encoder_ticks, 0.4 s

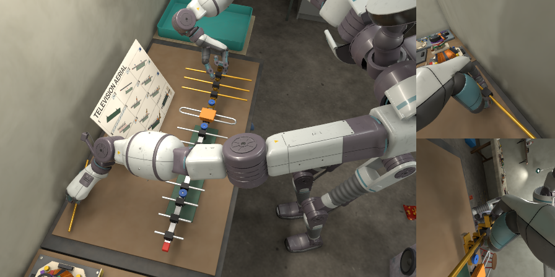R joints 129 67 -123 103 -43 95 6, 512 -334 166, -9 61 -78, -99 -15 0, 14, tips 18 34 152, 23 81 155, 9 55 78. L joints 104 6 -108 35 57 -56 112, 1062 93 32, 28 -20 -94, -56 -83 0, 14, tips 22 -33 153, 23 -80 154, 9 -55 79. Torso joints 466. Base. Camera 730 687 1119, -11 -58 -80, -99 13 5
3520,2806,646,3214,1556,3129,2112,14,18,34,152,23,81,155,9,55,78,3236,2112,814,2444,2694,1412,3323,14,22,-33,153,23,-80,154,9,-55,79,466,0,0,2048

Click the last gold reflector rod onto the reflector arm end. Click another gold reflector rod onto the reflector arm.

3527,2810,651,3223,1555,3139,2120,16,19,32,152,23,84,155,9,55,77,3303,2189,806,2600,2695,1354,3365,0,28,-74,137,31,-41,137,9,-55,79,466,0,0,2048
